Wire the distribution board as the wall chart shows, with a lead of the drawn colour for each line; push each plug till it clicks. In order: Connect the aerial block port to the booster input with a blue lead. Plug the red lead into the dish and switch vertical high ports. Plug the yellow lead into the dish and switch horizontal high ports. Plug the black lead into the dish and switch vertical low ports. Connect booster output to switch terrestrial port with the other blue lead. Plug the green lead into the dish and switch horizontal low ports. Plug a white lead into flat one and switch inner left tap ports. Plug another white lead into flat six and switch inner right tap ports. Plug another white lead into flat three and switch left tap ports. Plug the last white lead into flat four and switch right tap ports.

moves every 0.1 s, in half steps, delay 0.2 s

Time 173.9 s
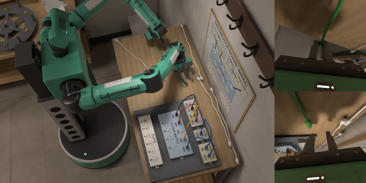C560 R547875484536575445584500555032e491797436 L486876578463576554418500443014e444787599

hold
hold
hold
hold
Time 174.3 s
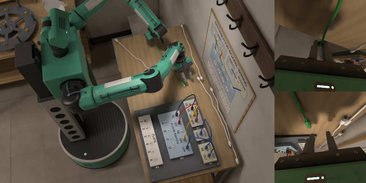C560 R547875484536575445584500555032e491797436 L486876578463576554418500443014e444787599

hold
hold
hold
hold
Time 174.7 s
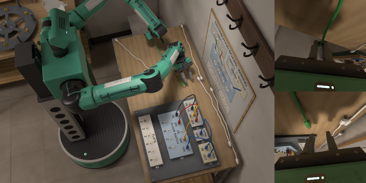C560 R547875484536575445584500555032e491797436 L486876578463576554418500443014e444787599

hold
hold
hold
hold
